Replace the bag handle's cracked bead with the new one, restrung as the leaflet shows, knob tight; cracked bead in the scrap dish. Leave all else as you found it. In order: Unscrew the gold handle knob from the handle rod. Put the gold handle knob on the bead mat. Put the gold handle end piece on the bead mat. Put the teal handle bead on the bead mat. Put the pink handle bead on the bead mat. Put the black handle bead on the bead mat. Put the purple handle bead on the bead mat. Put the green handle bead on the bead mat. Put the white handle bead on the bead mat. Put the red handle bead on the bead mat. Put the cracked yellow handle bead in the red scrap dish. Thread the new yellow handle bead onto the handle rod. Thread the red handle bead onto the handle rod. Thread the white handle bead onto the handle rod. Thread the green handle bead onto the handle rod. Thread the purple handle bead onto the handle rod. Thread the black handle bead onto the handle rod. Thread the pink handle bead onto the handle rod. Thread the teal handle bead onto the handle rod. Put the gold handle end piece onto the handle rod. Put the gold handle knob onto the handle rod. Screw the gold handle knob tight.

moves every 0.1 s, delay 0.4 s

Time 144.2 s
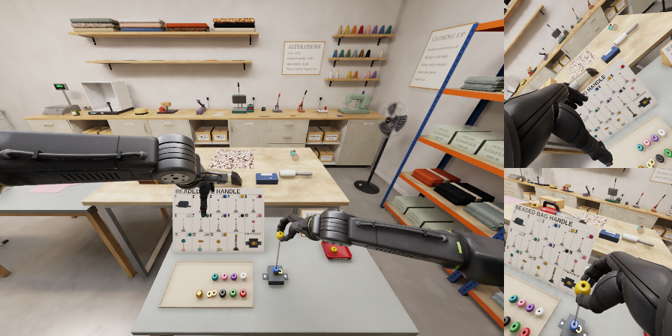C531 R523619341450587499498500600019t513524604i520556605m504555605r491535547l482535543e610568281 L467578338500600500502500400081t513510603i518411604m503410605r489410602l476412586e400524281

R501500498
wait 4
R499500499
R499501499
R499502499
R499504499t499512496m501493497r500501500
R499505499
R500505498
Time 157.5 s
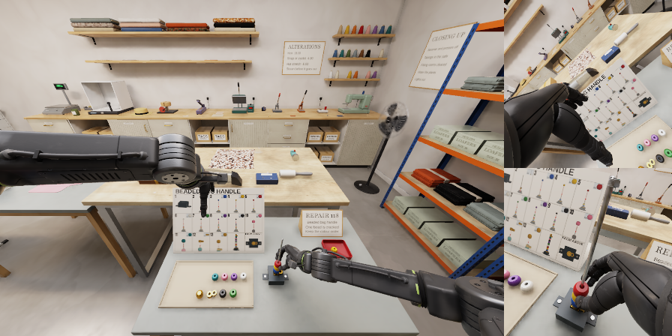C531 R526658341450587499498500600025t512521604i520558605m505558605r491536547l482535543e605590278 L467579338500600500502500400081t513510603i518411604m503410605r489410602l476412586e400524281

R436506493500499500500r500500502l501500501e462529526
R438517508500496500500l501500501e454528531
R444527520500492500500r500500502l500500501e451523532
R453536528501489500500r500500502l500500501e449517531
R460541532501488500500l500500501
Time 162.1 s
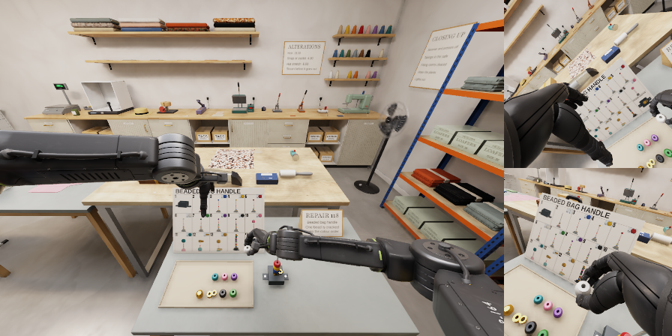C531 R496633340450586495489499599020t512523604i520556605m506555605r492534548l482534543e590585293 L467578338500600500502500400081t513510603i518411604m503410605r489410602l476412586e400524281

R561488500500503500500
R551502500500503500500
R535512500
R518513500
R508509499
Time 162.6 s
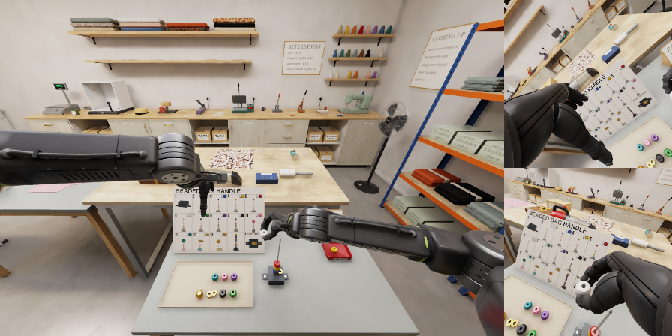C531 R511615341450586498496499600020t512523604i520556605m506555605r491535547l482535543e602572288 L467578338500600500502500400081t513510603i518411604m503410605r489410602l476412586e400524281

hold
hold
hold
R500499499
hold
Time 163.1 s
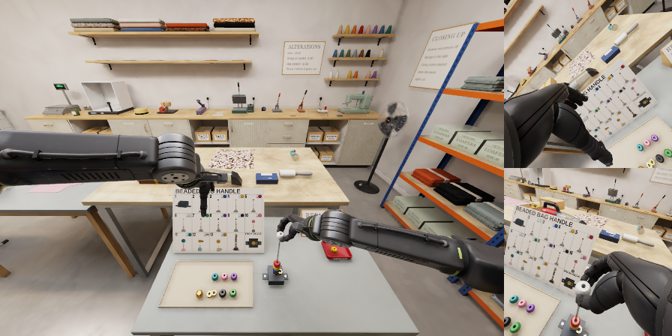C531 R523619341450586499498500600020t512523604i520556605m506555605r491535547l482535543e610572279 L467578338500600500502500400081t513510603i518411604m503410605r489410602l476412586e400524281

R498500500
R498501499
R498503499
R499504499
R500505499
R500505499
hold
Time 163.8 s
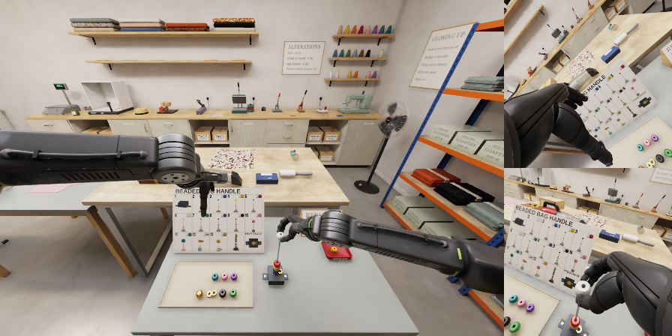C531 R523619341450586499498500600020t512523604i520556605m506555605r491535547l482535543e610572279 L467578338500600500502500400081t513510603i518411604m503410605r489410602l476412586e400524281

hold
hold
hold
R500512498
R500526498
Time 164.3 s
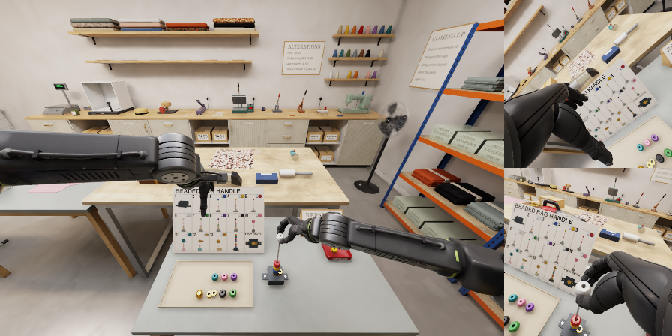C531 R523621341450586499498500600020t512523604i520556605m506555605r491535547l482535543e610573279 L467578338500600500502500400081t513510603i518411604m503410605r489410602l476412586e400524281

R500543498e493518502
R500553499
R500560499
R500561498
R500554498
R500544498500500500500
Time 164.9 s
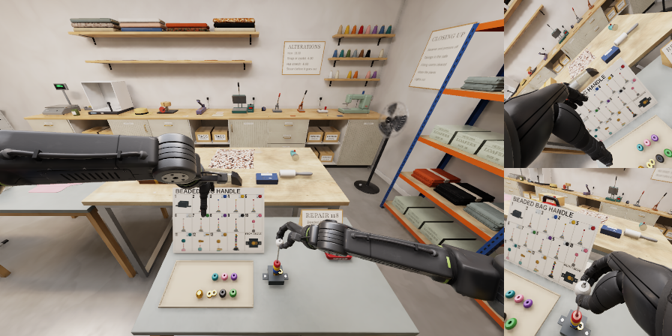C531 R523630341450586499498500600020t512523604i520556605m506555605r491535547l482535543e609576279 L467578338500600500502500400081t513510603i518411604m503410605r489410602l476412586e400524281

R500528498
hold
R500505498
Rm499493497r500501500
hold
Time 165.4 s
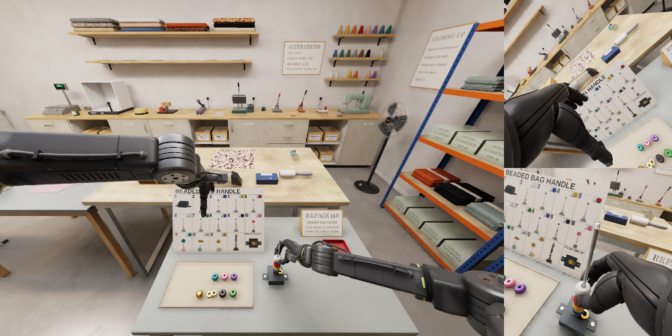C531 R523652341450586499497500600020t512523604i520556605m506555605r491535547l482535543e605587279 L467578338500600500502500400081t513510603i518411604m503410605r489410602l476412586e400524281

hold
Rt501506499i500496499m500497499
Rt499500500i500499500m501500500r500499500
R501500499t500499500i500501500m501501500
R502499499t500499500i500502500m500502500
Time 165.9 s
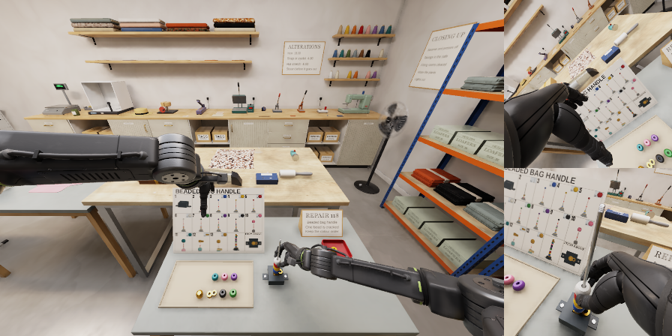C531 R523654341450586499498500600019t512523604i520556605m505555605r491536547l482535543e604590278 L467578338500600500502500400081t513510603i518411604m503410605r489410602l476412586e400524281

R512493497t500499500i500503500m500502500
R522486492t500498500i500503500m500503500
R521483473t500493500i500506500m500507500r500500501l500500502e523483480
R509485455r500499505l500499503
R482489454l500498505
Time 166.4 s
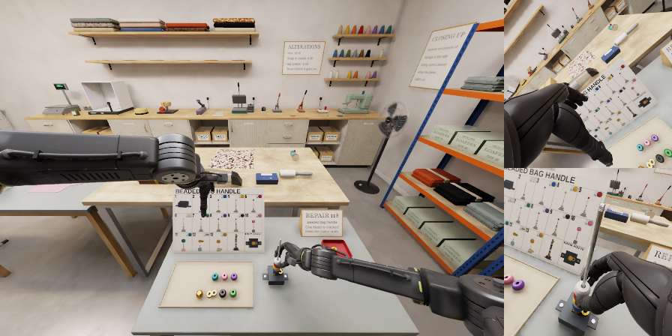C531 R524654341450586499498500600024t512521604i520558605m505557605r491535547l482535543e605589278 L467579338500600500502500400081t513510603i518411604m503410605r489410602l476412586e400524281

R456494464
R437502479500499500500r500500502l500500502e468528524
R430513489499498500500r500500502l501500501
R432526496500495500500l501500501
R437537499500492500500r500500502l500500501
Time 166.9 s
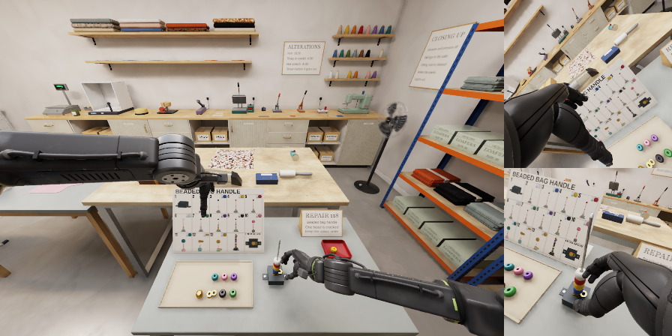C531 R526649329450586499498500600037t512515604i520564605m505564605r491534552l482533547e611586271 L467579338500600500502500400081t513510603i518411604m503410605r489410602l476412586e399524281

R443545500500490500500l500500501
R447549500500489500500l500500501e448528516
R455545501501490500500e453523512
R464537501501492500500
R478523501
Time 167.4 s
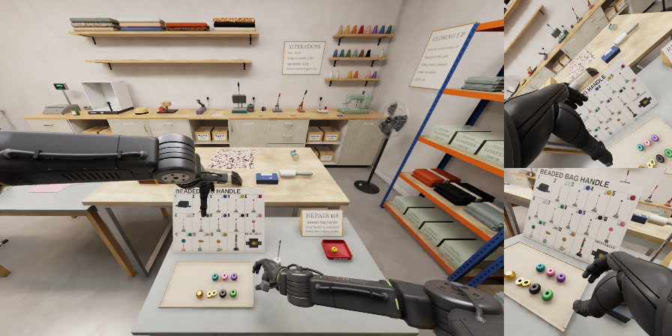C531 R500658326450587496492500600038t512514604i520564605m505564605r491534555l482533549e596599281 L467578338500600500502500400081t513510603i518411604m503410605r489410602l476412586e400524281

hold
hold
hold
R500500499
hold
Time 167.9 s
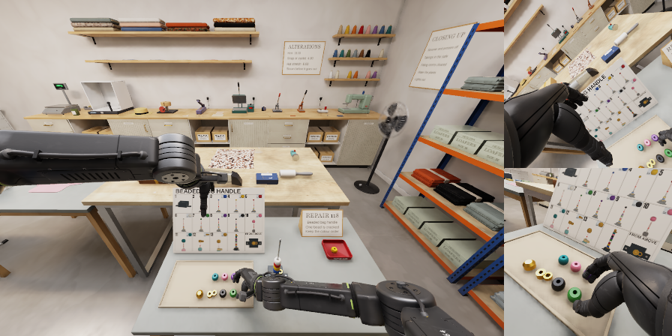C531 R484673326451587490480500598038t512514604i520564605m505564605r491534555l482533550e578608285 L467578338500600500502500400081t513510603i518411604m503410605r489410602l476412586e400524281

R499503499
R497508498
R494513497
R493515497
R494513497
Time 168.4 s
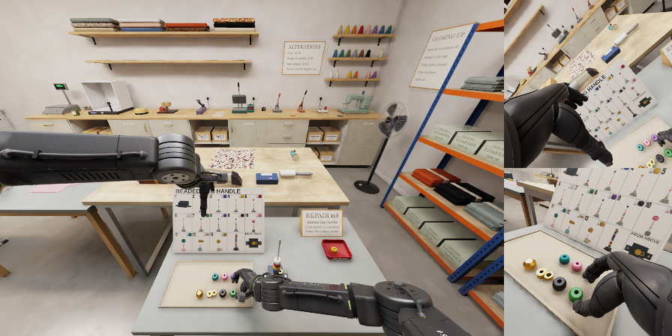C531 R484674326451587490480500598038t512514604i520564605m505564605r491534555l482533550e577609285 L467578338500600500502500400081t513510603i518411604m503410605r489410602l476412586e400524281

hold
hold
hold
hold
R501501500t500503500i500497500m500498500
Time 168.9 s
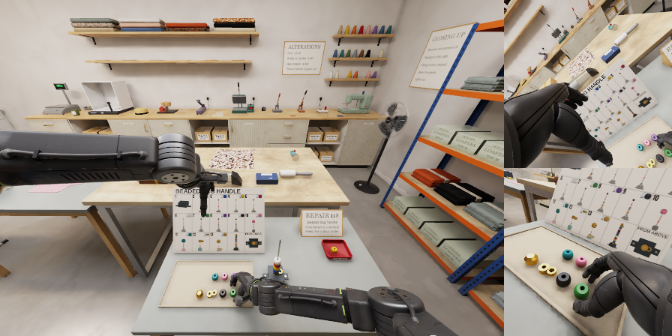C531 R482679326451587490480500598038t512514604i520564605m505564605r491534555l482533550e574612284 L467578338500600500502500400081t513510603i518411604m503410605r489410602l476412586e400524281

Rt500508500i500491500m500492500
R501501500t500512500i500488500m500488500
Rt501503500i499498500m500499500
Rt501508499i499497499m500498499r500500499l501500499
Rt501513496i499494498m500496498r500500497l501500498
Rt501514496i499492498m499494498
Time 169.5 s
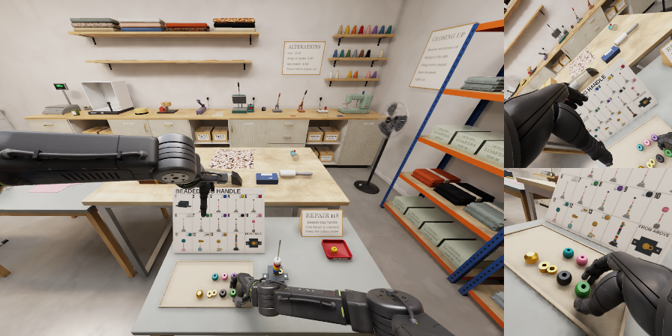C531 R482679326451587490480500598027t512519604i520559606m505559605r491534555l482533550e573612284 L467578338500600500502500400081t513510603i518411604m503410605r489410602l476412586e400524281

R500498500t501513496i499491497m499493498l501500498
R500487499r500500498l500500498
R501472499i499491498r500500498e508485510
R504454500500501500500r500500498l500500498e516477514
R508442502500502500500e521470516
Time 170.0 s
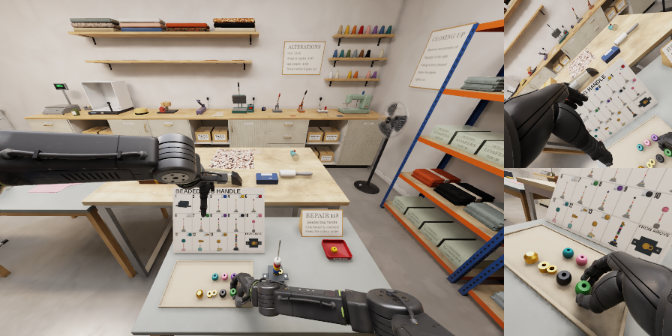C531 R482679326451587490480500598020t513524604i520557605m505557605r492534553l482533548e573612284 L467578338500600500502500400081t513510603i518411604m503410605r489410602l476412586e400524281

R513435503500503500500r500500498l500501498
R518432505500503500500
R521432506499504500500
R522431506499504500500t500512497r500501498l500501499e525461510
R521431506499504500500e524460509
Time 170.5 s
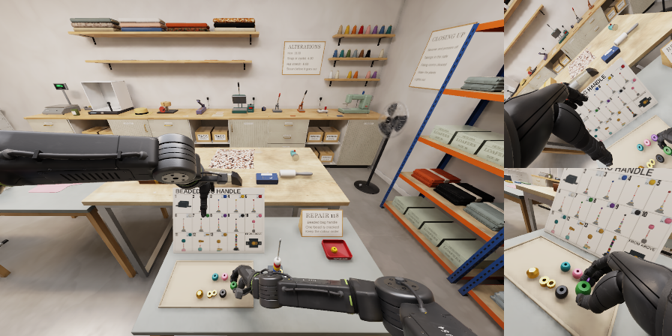C531 R483662327451587492482499598019t513524604i521555605m504556605r492534550l482533545e580604288 L467578338500600500502500400081t513510603i518411604m503410605r489410602l476412586e400524281

R522431507500504500500e523459507
R526434508500505500500e524461502
R531438510500505500500e527461497
R541449514500505500500
R551462517500504500500t502513496m501494498r500501499l500500499
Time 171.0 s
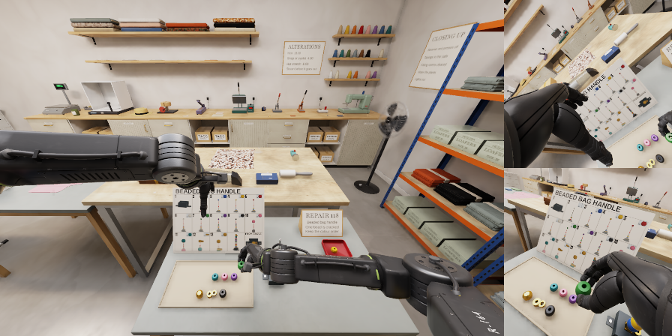C531 R491638329450587494488500599019t512524604i520555605m504556605r492535548l482535543e588592291 L467578338500600500502500400081t513510603i518411604m503410605r489410602l476412586e400524281

R559477521500504500500
R561489521500503500500
R551502518500503500500
R536512512
R519513506
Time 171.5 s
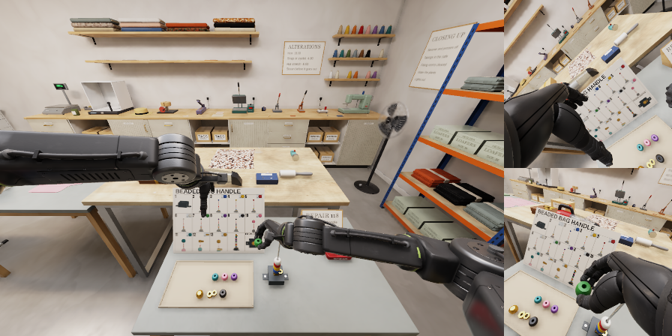C531 R506617335450587498495500600019t512524604i521555605m505556605r492535547l482535543e600578288 L467579338500600500502500400081t513510603i518411604m503410605r489410602l476412586e400524281

R508508502
hold
hold
hold
hold
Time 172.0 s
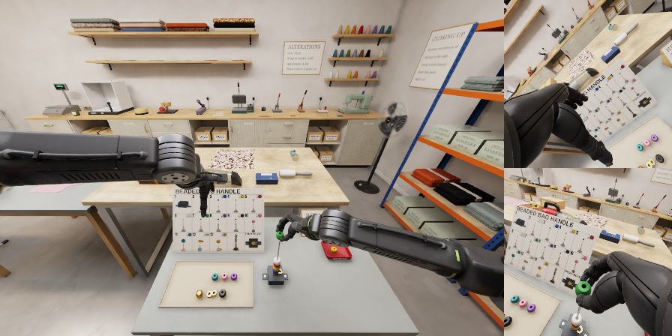C531 R522618341450586499497500600019t512524604i521555605m505556605r492536547l481535542e610575279 L467578338500600500502500400081t513510603i518411604m503410605r489410602l476412586e400524281

R499500499
R498501499
R498503499
R499504499
R499505499
R500505499
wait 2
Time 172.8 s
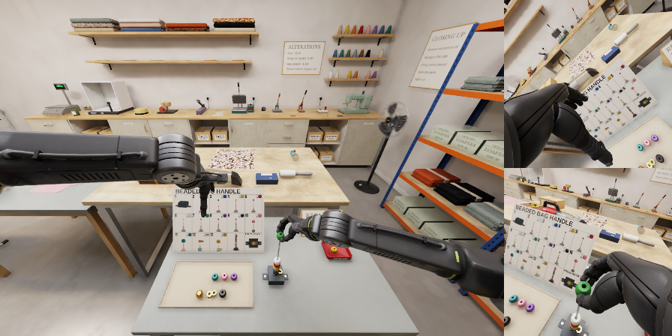C531 R523620341450587499498500600019t512524604i521555605m505556605r492536547l481535542e610575279 L467579338500600500502500400081t513510603i518411604m503410605r489410602l476412586e400524281

R499500498
hold
hold
Rt503513496i498493498m500493497
R500505499e499499502
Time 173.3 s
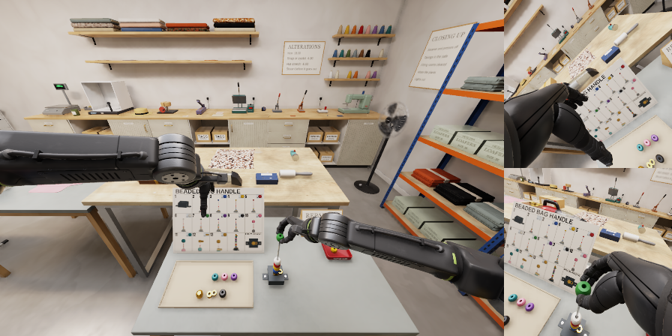C531 R523621341450587499498500600019t512524604i521555605m505556605r492536547l481535542e610576279 L467579338500600500502500400081t513510603i518411604m503410605r489410602l476412586e400524281

R500515499
R500528499
R500541499
R501549499
R500553498
R500550498
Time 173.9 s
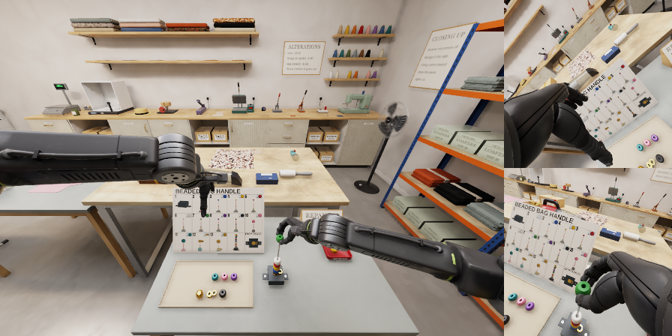C531 R522624341450587499498500600019t513524604i520555605m506556604r492536547l481535542e609577279 L467578338500600500502500400081t513510603i518411604m503410605r489410602l476412586e400524281

R500543498e491519500
R500530498e493512501
Re495507501
R500507498
hold
